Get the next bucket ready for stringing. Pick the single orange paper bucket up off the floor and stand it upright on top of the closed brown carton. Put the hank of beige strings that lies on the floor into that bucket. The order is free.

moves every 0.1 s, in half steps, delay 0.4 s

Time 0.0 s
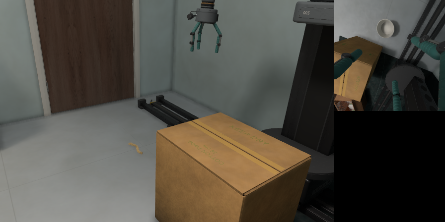C523 R543554583495600494484505599128e571428579

hold
B500498501
B500494503
B500488505
B500481507
B500475510
B499470513
B499464516
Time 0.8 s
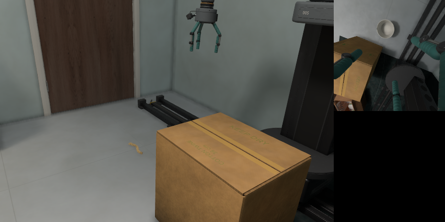C523 R542554584495600494483505598128e570428580

B499458518
B498453519
B497449521
B496445523
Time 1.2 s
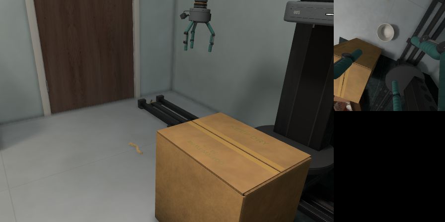C523 R534554589495600494480505598128e564428585

B494441525
B493438526
B492435527
B489433528
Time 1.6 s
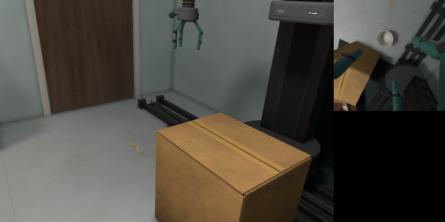C523 R518554600495600493473505596128e546428599

B488430529
B487429530
B484429530
B482430530
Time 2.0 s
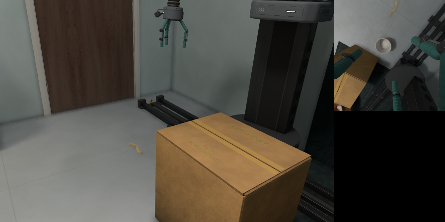C523 R500554613496600493465505594128e528428614

B481430530
B480432529
B479434528
B478436528
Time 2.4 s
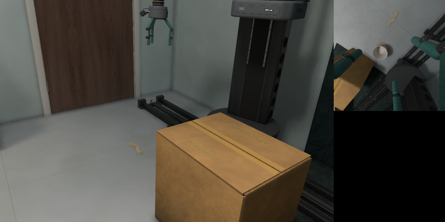C523 R481554627497600493457505590128e508428631

B478439527
B478442526
B478447524
B478451523
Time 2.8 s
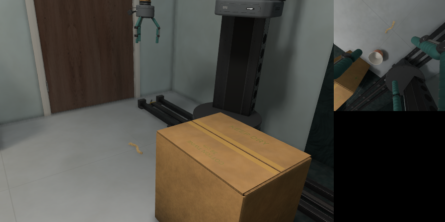C523 R463554640497600492449505586128e491428647

B479456521
B481460519
B483465516
B484470514
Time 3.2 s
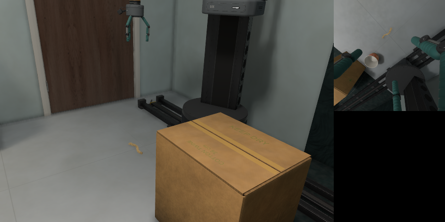C523 R449554652498600492443505582128e476428660

B487476512
B490481509
B492486506
B495491504
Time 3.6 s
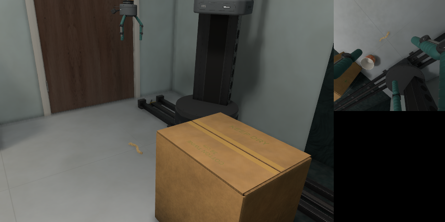C523 R440554659498600492439505579128e467428669

hold
hold
hold
hold
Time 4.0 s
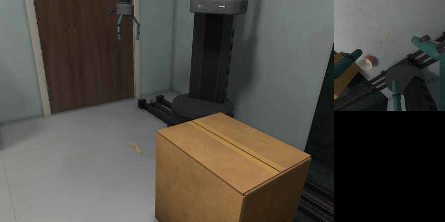C523 R437554663498600492437505578128e463428672

hold
hold
hold
R504522493503498504460
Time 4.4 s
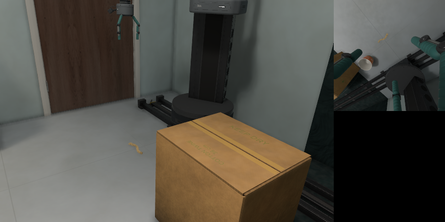C523 R437554662498600492437505577128e463428673

R510548485506494505460
R515570476509490509460
R517582473511490513460
R518588474511490513460
R518590471511488513460
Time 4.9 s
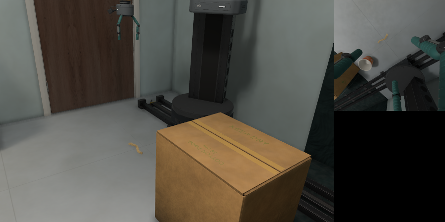C523 R437556662497600493436504577127e462429672

R517590473511488513460
R518590471513488514468
R518588471513488514500
R518590471513488514500
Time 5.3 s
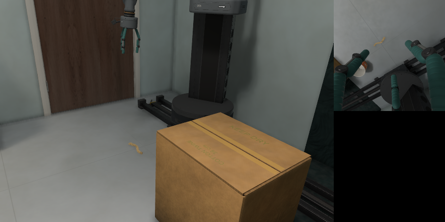C523 R441576656489599500430492571091e456447657

R518590471514490512500
R518590471514490512500
R518588471514488512500
R518588471512488511500
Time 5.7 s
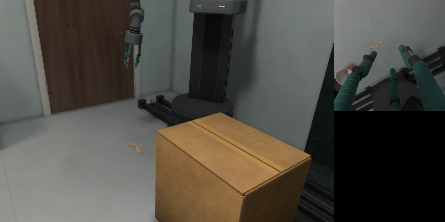C523 R445596650480598508426479564055e458468641

R517586473512490511500
R516580474512490511500
R514564478510492507500
R509546482506494505500
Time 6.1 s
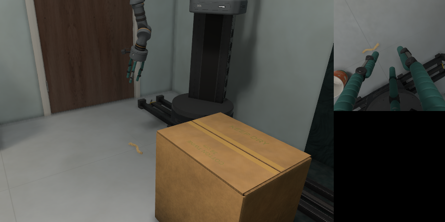C523 R448613644472595515423468556055e464485630

R504524488503496504500
hold
R498500499
hold
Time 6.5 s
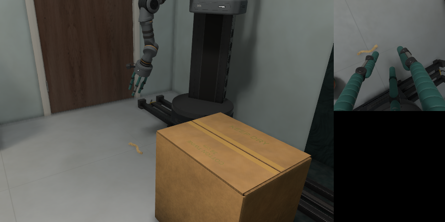C523 R452630639464591521422458547055e476505622

hold
R500504500
R500512500e500514500
R500520500e498522499
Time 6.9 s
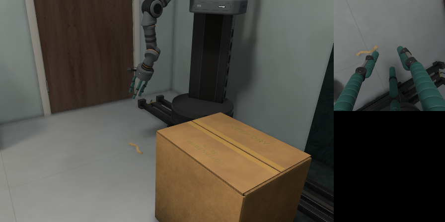C523 R452633638462590522422456545055e480508621

R500526500e499526497
R500534500e500534500
R502542501e499542497
R500546500e499548497
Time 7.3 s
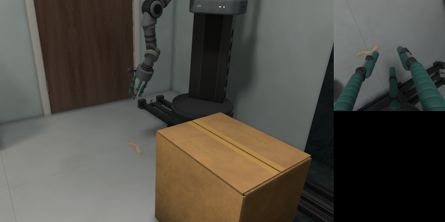C523 R452635638462590522422456545055e480509622

R498552499e504552502
R498558499e506558505
R502554501e505556503
R501546498e503546499
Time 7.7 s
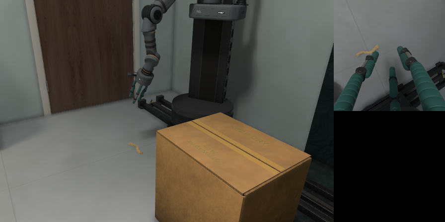C523 R452642638462590522422456545055e479517622

R498542499e499542497
R500542500e498544499
R500544500e500544500
R500544500e502544501
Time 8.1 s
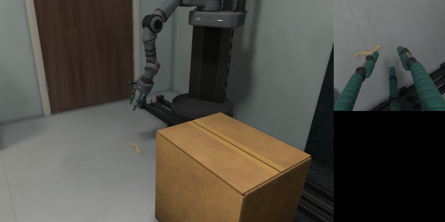C523 R452655638462590522422456545055e480531622

R500542500e500542500
R500542500e501542498
R500544500e500544500
R500542500e499542497
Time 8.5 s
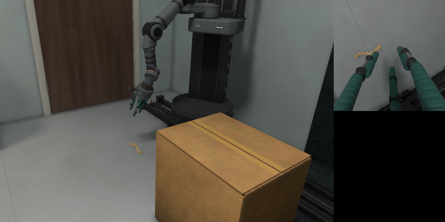C523 R452664638462590522422456545055e480539622

R500542500e499542497
R500544500e501544498
R500544500e500544500
R500544500e500544500
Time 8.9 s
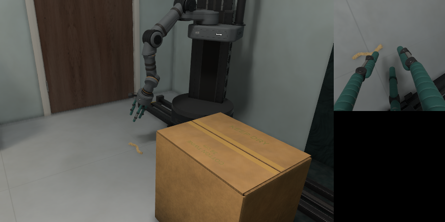C523 R452673638462590522422456545055e480548622

R500546500e502546501
R500546500e500546500
R500546500e500546500
R500544500e500546500
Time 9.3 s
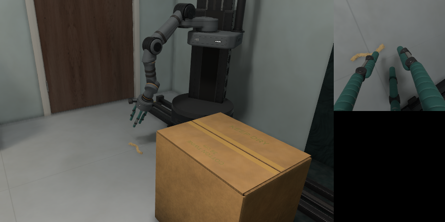C523 R452684638462590522422456545055e480560622

R500544500e500544500
R500544500e500544500
R500542500e499542497
R500544500e501544498
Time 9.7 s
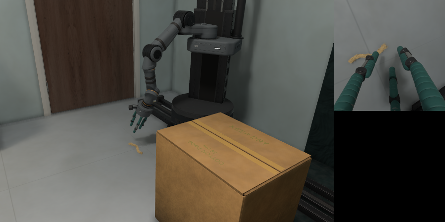C523 R452693638462590522422456545055e480568622

R500542500e499544497
R500536500e496538495
R498528499e496530495
R500522500e496524498
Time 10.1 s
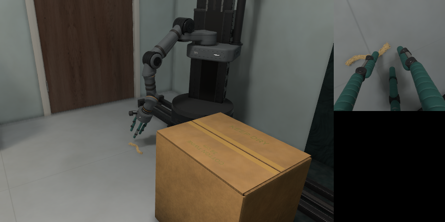C523 R452703638462590522422456545055e480577622

R500514500e502514501
Re504506502
R500502500
hold
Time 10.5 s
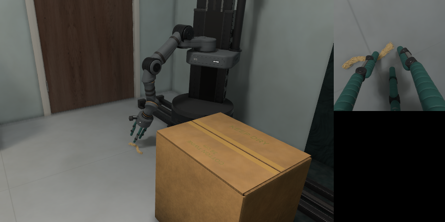C523 R452711638462590522422456545055e480585621

hold
R498504499
R497506496
R498508495
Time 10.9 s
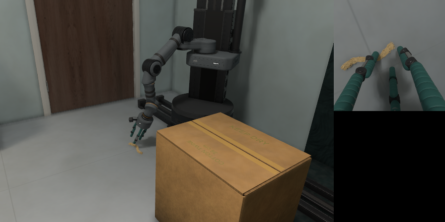C523 R452712638462590522422456545055e480587622

R497508494
R497508494
R495508493
R496508495
R498510499
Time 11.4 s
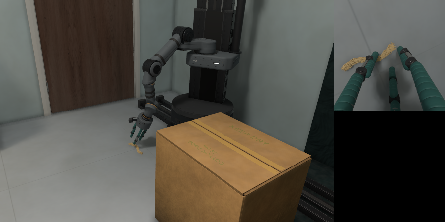C523 R452714637462590522422456545055e480589622

R500512500
R500512500
R500512500
R500512500
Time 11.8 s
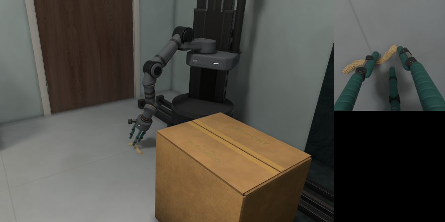C523 R451715636462590522422456545055e481590622

R498510499
R500510500
R501512498
R501512498
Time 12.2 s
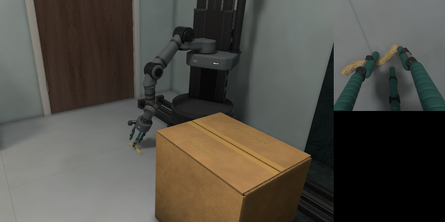C523 R451718636462590522422456545055e483593623

R500512500
R500510500
R500500500
hold
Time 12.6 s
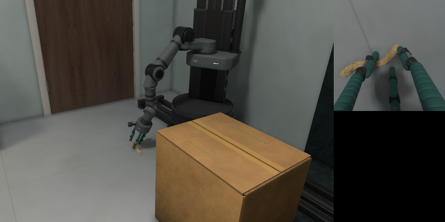C523 R451720635462590522422456545055e485596625

R499500502
hold
hold
hold
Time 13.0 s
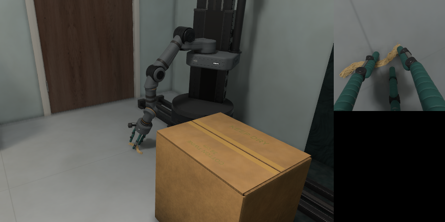C523 R451721635462590522422457545055e485596625

R500502500502500501481
R500504500502500501469
R499506502
hold
R500506509502502501460
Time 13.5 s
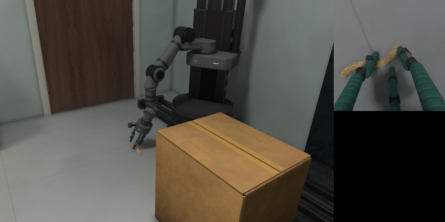C523 R451721636462590522422456545055e485596625

R503504508502502501463
R500500500500500500504
hold
hold
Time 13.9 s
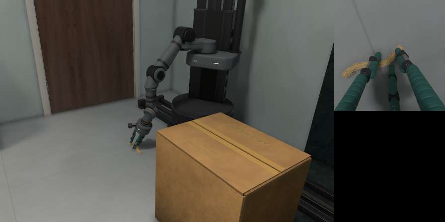C523 R451722635462590521422456545032e485597625

R500500500
hold
R500500500500500500493
hold
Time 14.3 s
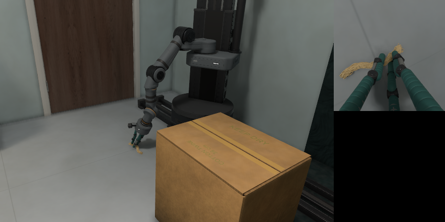C523 R451722635462590521422457545029e485597625

hold
hold
R500500500500500500494
hold
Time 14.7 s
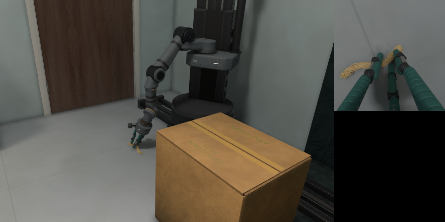C523 R451722635462590521422457545027e485597625

hold
hold
hold
hold
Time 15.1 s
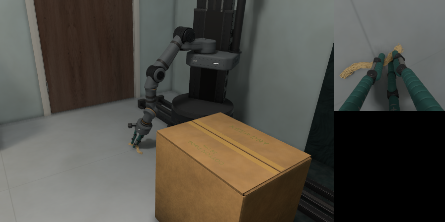C523 R451722635462590521422456545021e485597625

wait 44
R500500500500500500491
hold
hold
hold
hold
hold
R500496500
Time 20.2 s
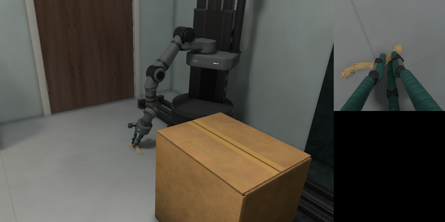C523 R451722635462590521422456545018e485597625

R501476498500494500500
R502452496498488499500
R510428489496484498483
R521412482496480498500
